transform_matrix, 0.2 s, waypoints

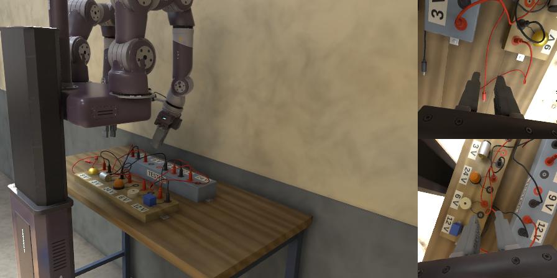R 220 -99 1026, -20 34 -92, 86 51 0, 27. L 256 284 974, -10 -8 -99, -99 -8 11, 27. Base. Camera -512 -1049 1348, 70 67 -25, 70 -71 5
right matrix: -0.466 0.861 -0.202 0.220 0.793 0.509 0.335 -0.099 0.391 -0.004 -0.920 1.026; gripper: 0.027
left matrix: 0.085 -0.991 -0.100 0.256 -0.994 -0.078 -0.077 0.284 0.069 0.106 -0.992 0.974; gripper: 0.027
base: 0.000 0.000 0.000

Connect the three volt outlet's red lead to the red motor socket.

right matrix: -0.467 0.861 -0.202 0.220 0.793 0.509 0.334 -0.099 0.391 -0.004 -0.921 1.026
left matrix: 0.119 -0.988 -0.101 0.241 -0.988 -0.128 0.084 0.330 -0.096 0.090 -0.991 0.949
